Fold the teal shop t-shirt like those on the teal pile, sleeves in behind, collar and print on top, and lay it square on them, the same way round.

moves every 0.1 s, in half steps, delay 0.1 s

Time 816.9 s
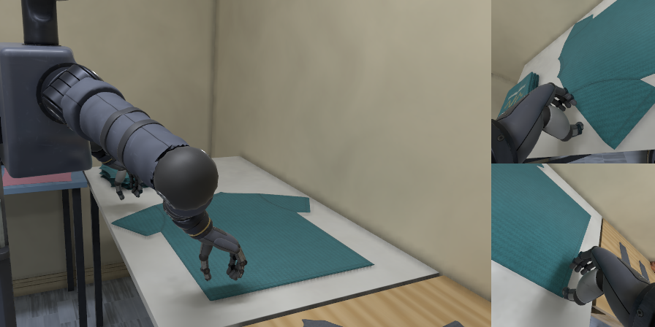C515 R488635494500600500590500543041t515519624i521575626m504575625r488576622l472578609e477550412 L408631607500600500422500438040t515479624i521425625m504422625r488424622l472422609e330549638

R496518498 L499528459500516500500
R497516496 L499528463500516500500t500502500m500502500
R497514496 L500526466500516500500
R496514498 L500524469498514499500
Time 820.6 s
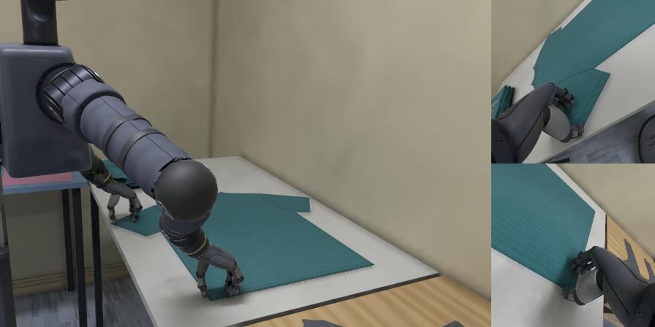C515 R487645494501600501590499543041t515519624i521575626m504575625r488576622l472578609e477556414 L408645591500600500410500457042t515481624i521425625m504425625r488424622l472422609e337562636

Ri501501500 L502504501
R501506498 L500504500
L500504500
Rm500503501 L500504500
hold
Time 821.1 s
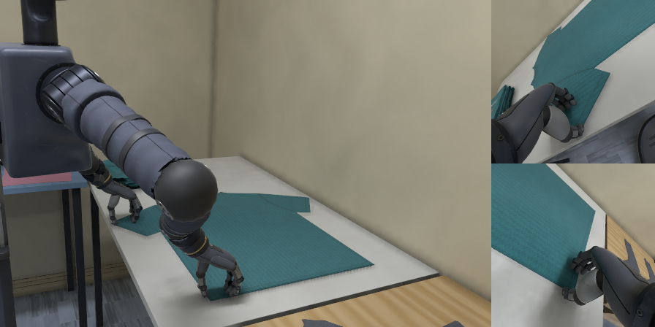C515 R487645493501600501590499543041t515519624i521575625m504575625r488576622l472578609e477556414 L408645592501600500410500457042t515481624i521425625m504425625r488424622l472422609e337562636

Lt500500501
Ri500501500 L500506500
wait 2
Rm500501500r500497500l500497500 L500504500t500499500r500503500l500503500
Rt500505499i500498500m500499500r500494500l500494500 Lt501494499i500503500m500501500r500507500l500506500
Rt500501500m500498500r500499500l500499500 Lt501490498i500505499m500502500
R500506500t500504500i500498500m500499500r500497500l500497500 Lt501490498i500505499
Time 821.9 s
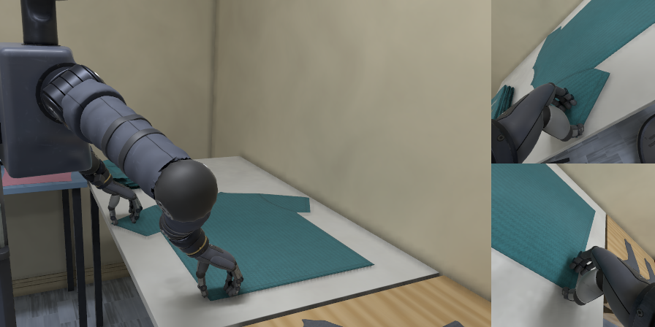C515 R487645493501600501590499543040t515520624i521575625m504575625r488573622l472575609e477556414 L408645591500600500410500457040t515480625i521426625m504425625r488427622l472426609e337562636

Rt500508499i500496500m500498500l500497500 Lt500495499m500502500r500502500l500502500
Rt500509499i500495500m500497500r500497500 L500504500t500500501l500502500
R498508499t500505499r500497500l500497500 Lt500502501i500501500r500502500l500502500
Rt500501500m500498500r500497500l500497500 L498506499
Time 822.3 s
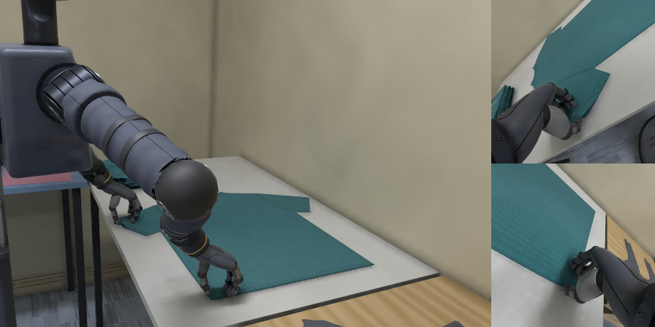C515 R487645494501600501590499543030t515528623i521572625m504572625r488570622l472571609e477556414 L409646592501600500410501457029t515472623i521429625m504427625r488431622l472429609e337562636

Rt500499500m500498500r500497500 Lt500502500m500501500l500502500
Rt500498501r500499500l501500500 Lt500503500r500499500l501500500
Rt500496501i500501500m500501501r500503500l500503500 Lt499503501i500501501m500502501r500497500l500497500
Rt500496501i500499500m500499501 Lt500498500i500500501m500500501r499500500l500499500
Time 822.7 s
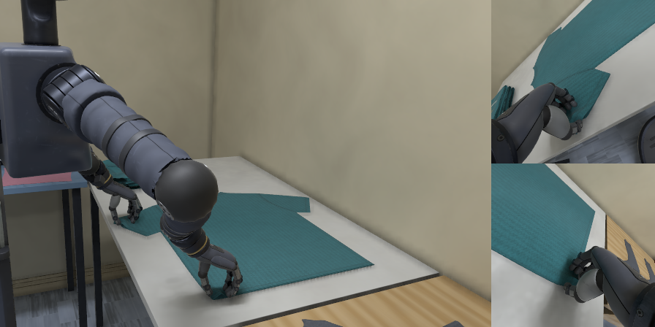C515 R487645494501600501590499543028t515527624i521571625m504571625r488567622l473569609e477556414 L409646592501600500410501457030t515474624i521430625m504428625r488432622l473431609e337563636

Lt500492499i500502500m500501500
Ri500498500 Lt501489498i500504499m500502499r500503500l500503500
Rt500501500i500497500m500497500r500499500l500499500 Li500505499m500503499
Rt500506499i500498500m500499500r500496500l501496500 Lr500502500l500502500
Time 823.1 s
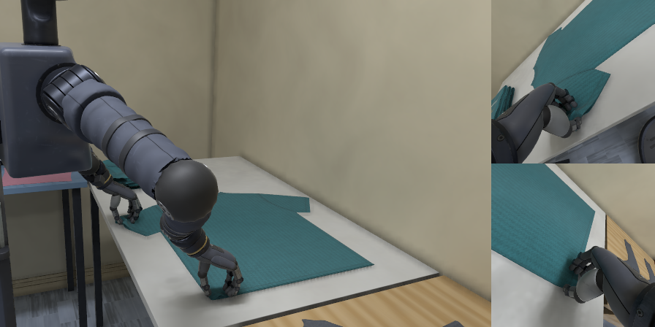C515 R487645494501600501590499543031t515525624i521571625m504570625r488570622l472572609e477556414 L409646592501600500410501457021t516466623i521431625m504430624r487433622l472431609e337563636

Rt501511497i500496499m500498499 Lt500499500l500502500
Rt501512497i500494499m500497499r500497500l500497500 Lt499501501i500502500m500501501r500501500
Rt501510498 Lr500501500
Rt501512497i500492499m500496500r500499500l500499500 L497508501t500497499i500504499m500502500r500502500l500501500
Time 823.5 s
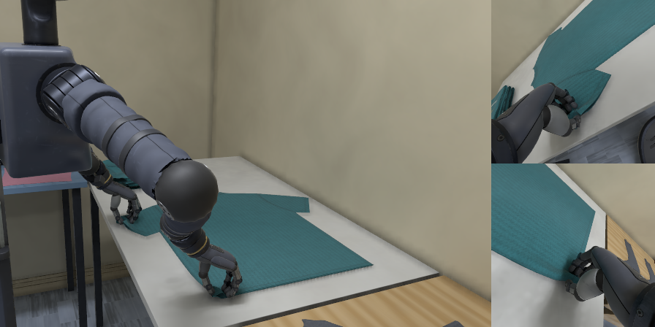C515 R487646494501600501590499543016t516536622i521567625m504567624r488566622l472568609e477556414 L409646592501600500410501457018t516465623i521433625m504432625r487435621l472433609e337563636

Rt501512496i500492498m500496499r500498500l500498500 Lt500495498i500505499m500503499r500502500l500502500
Ri500492498m500496500r500497500l500497500 L496506498t501493498i500505499
Rt500505499m500497500r500496500l500497500 Lt501492498i500505499m500503500
R497508496t500502500l500497500 L496506498t502486495i500509498m500504500
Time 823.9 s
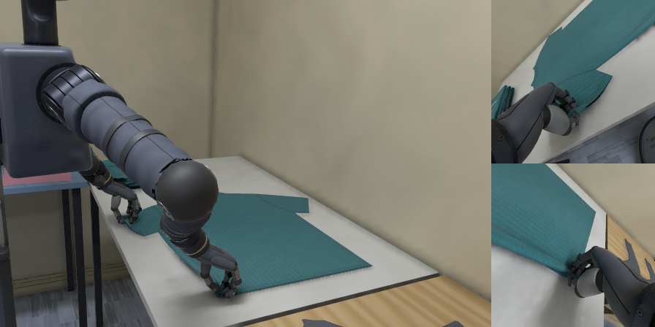C515 R487646494501600501590499543001t517546619i521561624m504563623r488563622l472565609e477556414 L409646592501600500410501457008t516459621i521437624m504434624r487437621l472435609e337563636

Rt500505499i499493499m500497500r500498500 Lt502484493i500510497m500506499r500502500l500501500
Rt500506498m500497500r500498500l500498500 Lt501487494i500510497l500502500
Rt500510496i500491497m500496499l500498500 Lt501487494i499511497m500504499r500503500l500503500
R497508496i500490497m500495499r500498500l500498500 L498506499
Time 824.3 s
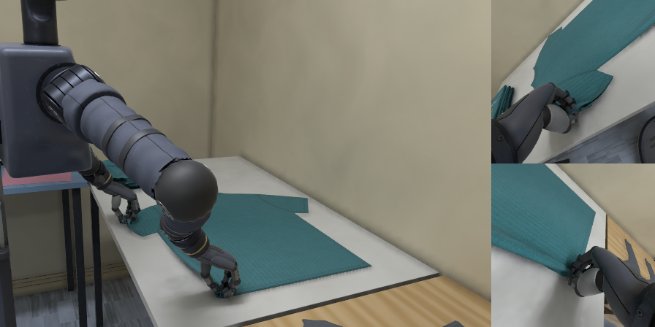C515 R487646494501600501590499543000t517546620i520560624m504561624r488560622l472562609e477556414 L409646592501600500410501457000t517454620i521439624m504439623r487439621l472437609e337563636

Rt501513494i500489497l500498500 Lt502483492i499513496m500504499r500502500l501502500
Rt501516492i499487496m500494498r500498500 Lt502481490i500515495m500505499
Rt502518491i499485495m500493498l501498500 Lt502480490r500502500l500502500
Rt502520489i499484494m500492497r500498500 Lt502479489i500516494m500505498
R499508497 Li499517494m501505498r500502500l500502500
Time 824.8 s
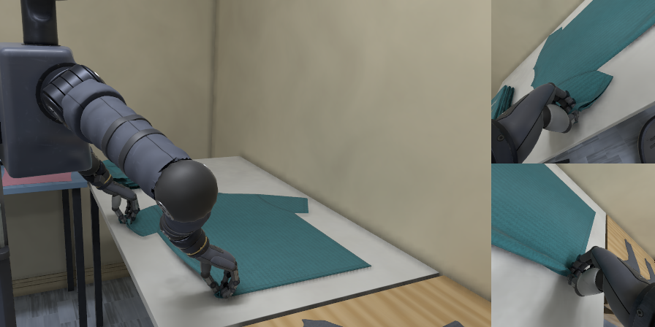C515 R487646494501600501590499543000t517547620i520560625m504560624r488558622l472559609e477556414 L409646592501600500410501457000t517454620i521439624m504441623r487441621l473439609e337563636

Rt502521488i500483493m501492497l500499500 Lt502479488
Rr500499500 Lm500505498
Rl500499500 L498506499t502478488i499518494
hold
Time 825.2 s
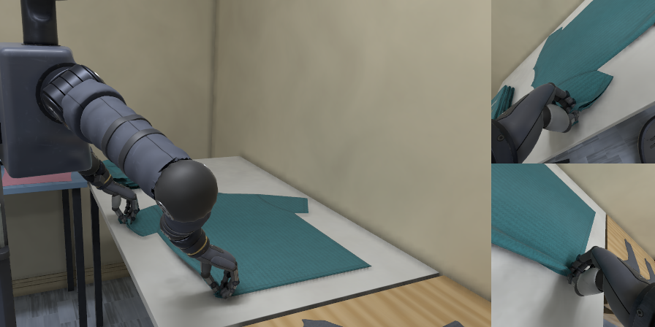C515 R487646494501600501590499543000t518547620i522560625m504558624r488556622l473558609e477556414 L409646592501600500410501457000t517453621i521439624m504443623r487443621l473441609e337562636

Lr500501500l500501500
Li499519493m501505498
Rt502521489 Lt502477487r500501500
Rr500499500 Ll500501500
Ri498482494l500499500 Lr500501500
Ri498482493
Rm500494497
Rt502521488i499481493
R499508497496500503500 L499504497
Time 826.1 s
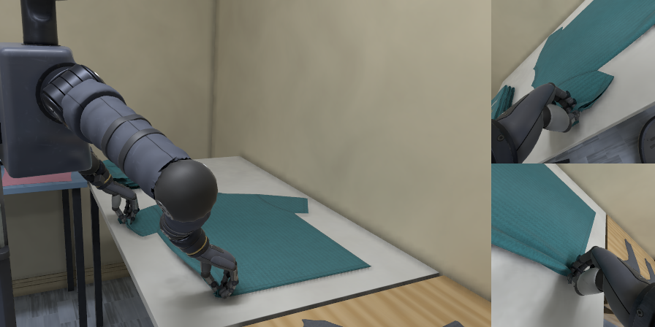C515 R487645494501600501590499543000t517548620i520560625m504556624r488555622l473556609e477556414 L409646592501600500410501457000t518454621i522440625m505444623r487445622l472443609e337562636

R501502498495500504500m501494498 L504488500499502506500
R505496498495500509500 L512470504498502508500
R507490499495500509500t503522488r499499500 L517458506497500505500
R508484502496500507500m500493497l500499500 L517456506497500505500
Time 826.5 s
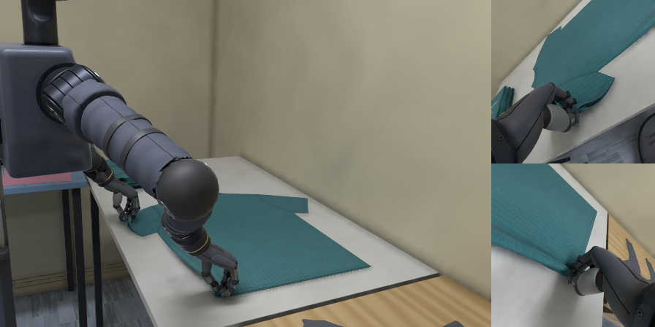C515 R487645494498600499590503543000t517548620i520560625m504556624r488555622l473556609e477555414 L409643592498600499410498457000t518453621i523439625m505444623r487445622l472443609e338561637

R507482504497500505500i500481492r500499500 L519458507497500505500
R507484504497500505500i500480492 L521458511
R509484505496500507500 L523460512498500504500
R509484505496500507500t503523487 L526460511499500506500
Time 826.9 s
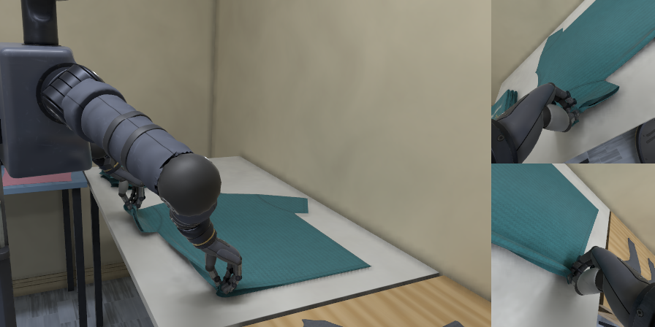C515 R489642494493600496590508543000t517548621i520560625m504555624r488554622l473556609e478553414 L413633594495600498410494457000t518453621i523439625m505444623r487445622l472443609e339557639

R509486505496500507500 L528462512497500505500
R509486505497500505500 L528464512498500504500
R511486506497500505500 L530464516498500504500e522480509
R511486506497500505500 L533466515498500504500
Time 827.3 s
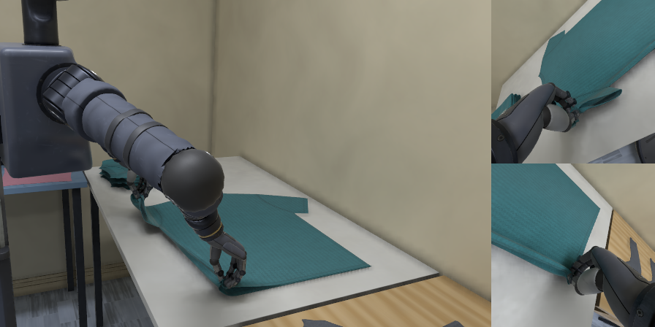C515 R490639495488599494590513542000t517548621i520560625m504555624r488554622l473555609e479552414 L419625597491600496410491457000t518453621i523439625m505444623r487445622l472443609e342554640

R513488505496500507500 L535468516498500504500
R513488505496500507500 L535470516497500505500
R512490506497500505500 L536472517
R514490507497500505500 L536474517498500504500
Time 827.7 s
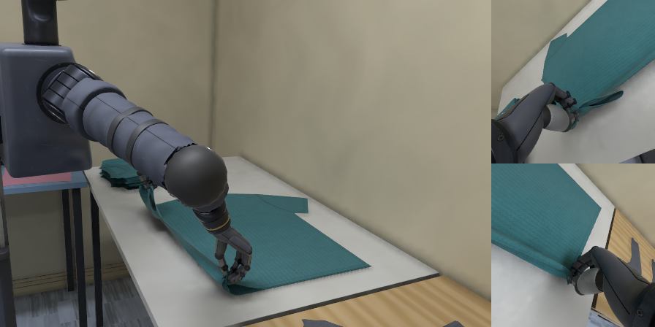C515 R493636496483598491589519542000t517548621i520560625m504555624r488554622l473555609e480550415 L426618600488599495410487458000t518453621i523439625m505444623r487445621l472443609e347551642

R514490507499500506500 L538478518498500504500
R515490506499500506500 L540478518498500504500
R513494505496500507500 L540482518500500504500
R514494507496500507500 L542484519500500504500
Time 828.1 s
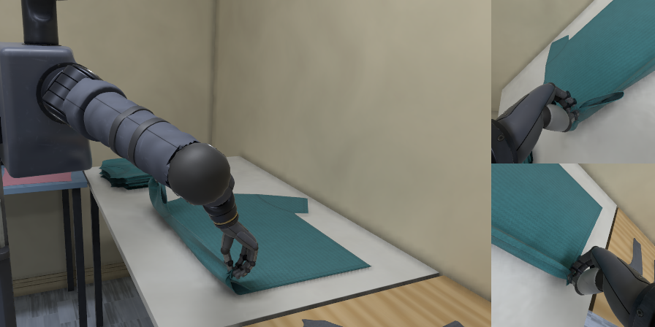C515 R496634497479597490588523542000t517548621i520560625m504555624r488554622l473555609e481550417 L434613603486599493411484458000t518453621i523439625m505444623r487445621l472443609e353549643

R514494507497500505500 L542486519497500505500
R514494507497500505500 L542488519e536490500
R514496507497500505500 L544492520498500504500
R515498506497500505500 L544494520498500504500
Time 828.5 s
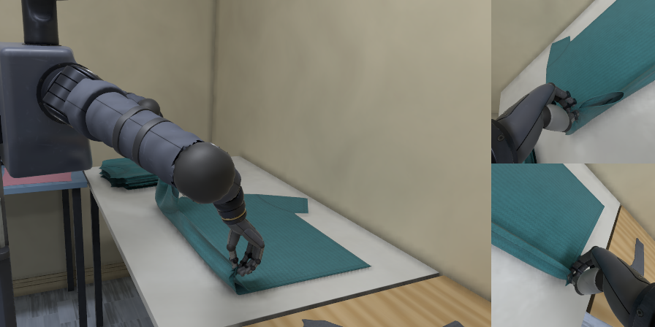C515 R498632499475596488587528541000t517548621i520560625m504555624r488554622l473555609e483550419 L443610608482598492411480458000t518453621i523439625m505444623r487445621l472443609e360548643

R514500507496500507500 L542498519498500504500
R514498507496500507500 L542500519498500504500
R514498507497500505500 L542504519498500504500
R514500507497500505500 L544506520498500504500
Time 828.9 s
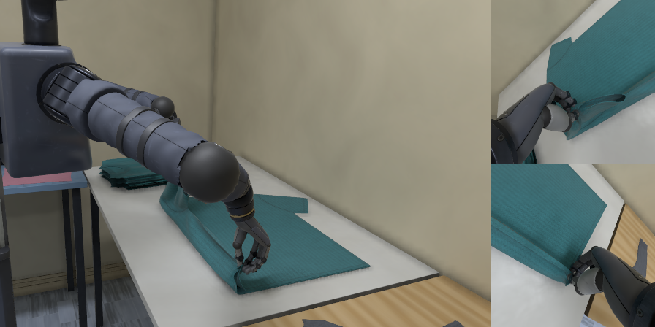C515 R501632500470594485585533540000t517548621i520560626m504555624r488554622l473555609e485550421 L452610612479597490412477458000t518453621i523439625m505444623r487445621l472443609e368548643

R514504507497500505500 L542508519498500504500
R515504506497500505500 L541510521498500504500
R515504506497500505500r500499500 L539514520498500504500
R514504507499500506500 L536514517
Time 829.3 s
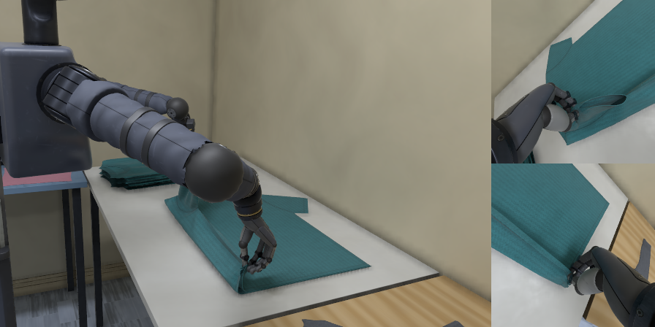C515 R504632502466593483584538540000t517548621i520560626m504555624r488554622l473555609e487551424 L461611616476596489413473459000t518453621i523439625m505444623r487445621l472443609e376549641

L522510509499500502500
R502500501499500502500
R498500499 L500500500
hold
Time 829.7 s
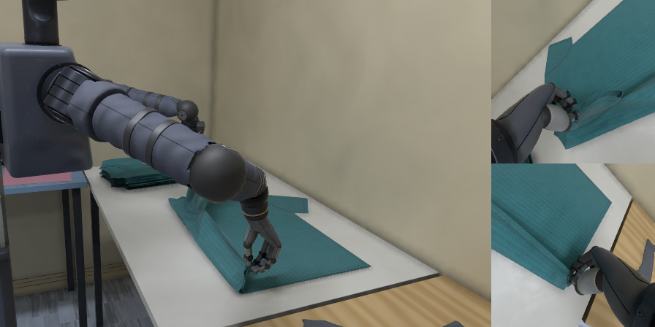C515 R506633503463591483582541539000t517548621i520560626m504555624r488553622l473555609e488552426 L466613618474596488413471459000t518453621i523439625m505444623r487445622l472443609e380550640

hold
hold
hold
hold
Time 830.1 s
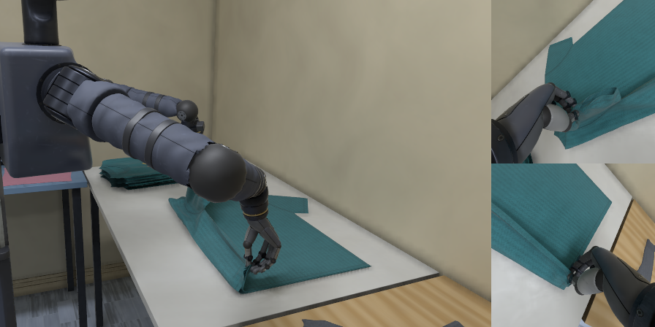C515 R506633503463591482582541539000t517548621i520560626m504555624r488553622l473555609e488552426 L466613618474596488413472459000t518453621i523439625m505444623r487445621l472443609e380550640

hold
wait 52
R505498503499500502500 L516506508e518494496
R512500506498500504500 L532512517501498503500e532500490
R516504508497502505500 L538518518500498504500e539504486
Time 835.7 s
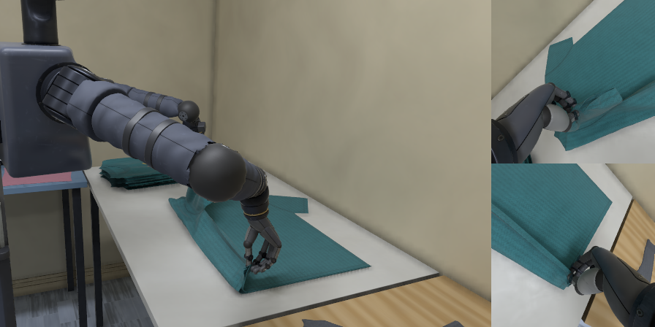C515 R507633503463591482582541539000t517548621i520560626m504555624r488553622l473555609e488552426 L468614620474596488413471459000t518453621i523439625m505444623r487445621l472443609e381550640

R515508506497502505500e510500516 L536524517498500504500
R513508505497500505500 L535528516498500504500
R511510506497500505500 L533530515498500504500
R509512505497500505500 L530532516498500504500
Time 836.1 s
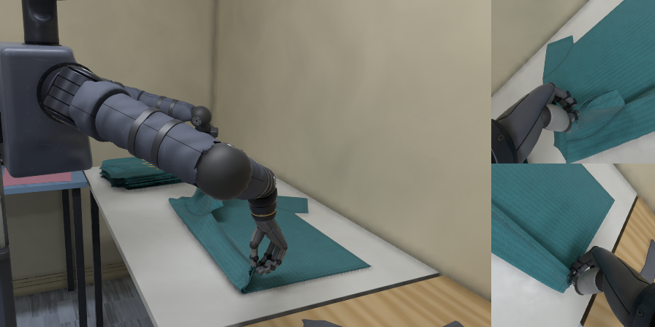C515 R510634504459589480581545538000t517548621i520560626m504555624r488553622l473555609e490552430 L475620623471595486415468459000t518453621i523439625m505444623r487445621l472443609e389551636

R509512505497500505500 L528534515498500504500
R509512505496500507500 L528536512498500504500
R510514503496500507500 L526536511500500504500
R509514505499500506500 L524536510500500504500
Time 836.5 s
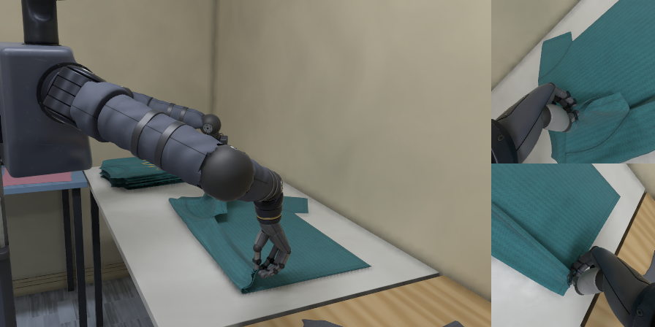C515 R512637505455586478578550537000t517548620i520561626m504555624r488553622l473555609e491554433 L481627626468593485416464460000t518453621i523439625m505444623r487445621l472443609e397555631

R507514504499500506500 L522538509498500504500
R507514504497500505500 L520540510498500504500
R505516503497500505500 L516542508
R505516503497500505500 L514542507499500502500
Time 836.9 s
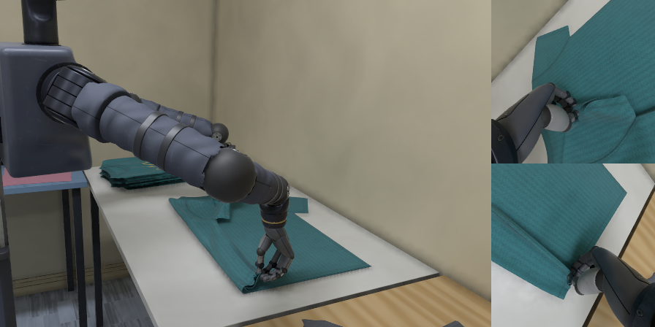C515 R513640506451584477576554536000t517548620i520561626m504555624r488553622l473555609e492556437 L486635628465592484417461460000t518453621i523439625m505444623r487445621l472443609e404559625

R504514502497500505500 L512540506498500504500
R504508502 L509524505
R502504501499500502500 L504508500
hold
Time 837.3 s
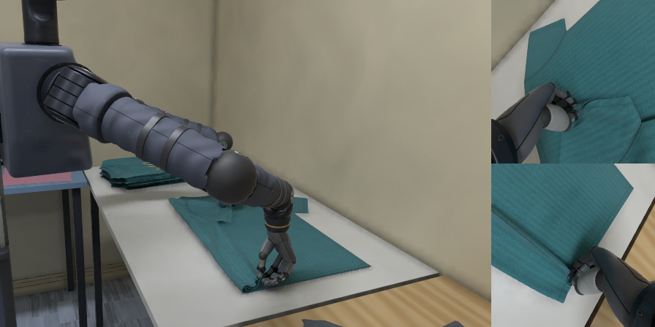C515 R514643506448582476574557535000t517548620i520561626m504555624r488553622l473555609e493558440 L488642629463591483418459461000t518453621i523439625m505444623r487445621l472443609e410562619

R498498499
hold
hold
hold
R504500502
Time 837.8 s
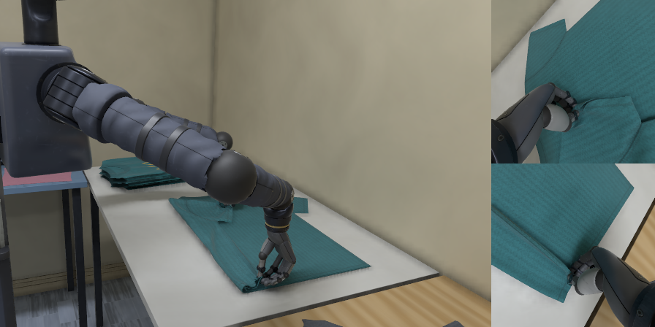C515 R514643506448582475574557535000t517548620i520561626m504555624r488553622l473555609e493558440 L488642629463591483418459460000t518453621i523439625m505444623r487445621l472443609e410562618

R507500504499500502500 L501500503
R511500506 L504500502501500498500
R514500507499500502500
R516500508499500502500 L504502502502500496500
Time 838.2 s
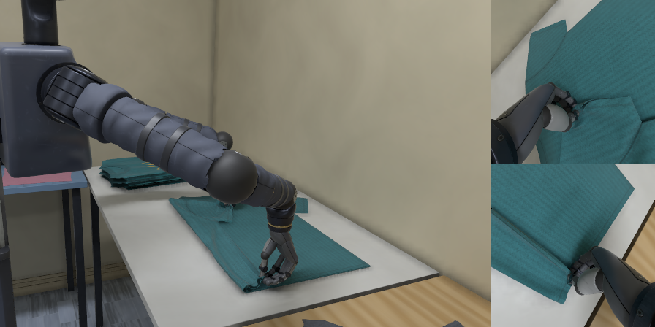C515 R515643507447581475573558535000t517548620i520561626m504555624r488553622l473555609e493558441 L489642629464592483417460460000t518453621i523439625m505444623r487445621l472443609e410562618

R516500508498500504500 L504502502
R516500508 L504502502502500496500
R517500506499500502500 L505500503
R515500506499500502500 L504500502501500498500
